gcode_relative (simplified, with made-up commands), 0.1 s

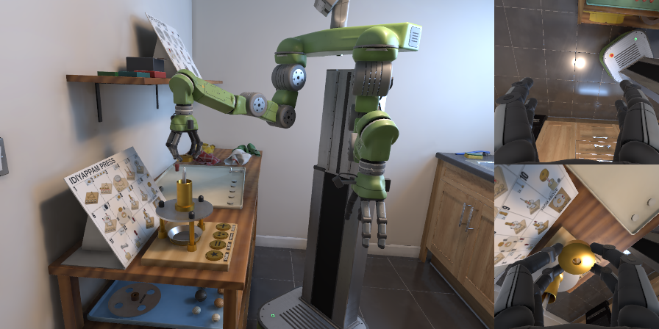R 579 -180 1114, 0 0 -100, -100 -9 0, 38, tips 19 -27 146, 18 28 146, -18 28 146, -18 -28 146. L 358 410 1027, 0 0 -100, -61 -79 0, 126, tips 18 74 147, 18 -74 146, -18 -74 147, -18 74 147. Base. Camera 1027 808 1378, -57 -78 -26, -81 58 4

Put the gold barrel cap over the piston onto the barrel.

T1 G91 G1 X9.0 Y18.7 Z7.1 A0.2 B-0.3 C3.5 S23.5
T2 G91 G1 X0.0 Y0.0 Z0.0 A0.0 B0.0 C0.0 S125.9
